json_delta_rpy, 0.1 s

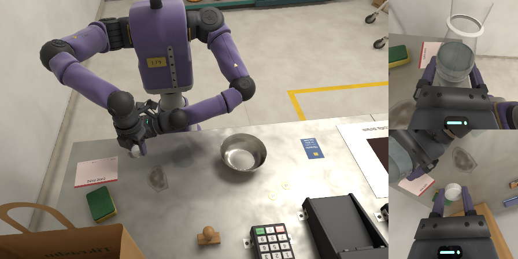R 402 -89 149, 1 1 -100, 49 87 2, 32. L 301 -136 117, -7 -96 -26, -100 7 0, 60. Camera 869 67 766, -64 2 -76, 8 100 -5

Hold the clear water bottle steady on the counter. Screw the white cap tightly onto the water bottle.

{"right": {"position": {"x": -12.4, "y": -5.5, "z": 13.6}, "rotation": {"roll": 0.1, "pitch": -0.1, "yaw": 7.5}, "grip": 0.36}, "left": {"grip": 0.77}}
